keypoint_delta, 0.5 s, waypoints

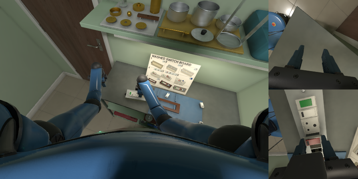R 57 826 397, 0 100 0, 18 0 98, 44. L -276 810 496, 0 100 0, -12 0 99, 50. Base. Camera 1752, 0 88 47, 100 0 0

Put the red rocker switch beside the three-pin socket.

R500508501502500514497500486 B500501500
